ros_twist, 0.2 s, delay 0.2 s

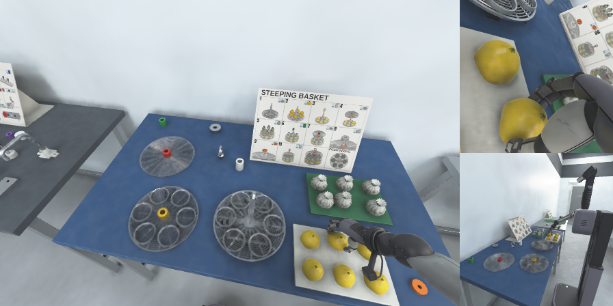R 394 -281 35, 0 0 -100, 81 58 0, 46, tips 13 8 105, 20 67 105, 5 67 105, -8 34 51. Base. Head 10 48. Camera 128 11 666, 66 12 -74, 17 -99 0

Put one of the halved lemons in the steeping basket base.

twist: {linear: {x: -0.015, y: 0.106, z: 0.197}, angular: {x: 0.02, y: 0.00, z: 0.24}}
gripper: {position: 0.031}
thumb: {thumb_x: 0.000, thumb_y: 0.000, thumb_z: 0.000}
index: {index_x: 0.000, index_y: 0.000, index_z: 0.000}
middle: {middle_x: 0.000, middle_y: 0.000, middle_z: 0.000}
ring: {ring_x: 0.000, ring_y: 0.005, ring_z: -0.005}
cmd_vel: {linear: {x: 0.000, y: 0.000}, angular: {z: 0.00}}
head: {pan: 0.00, tilt: 0.00}
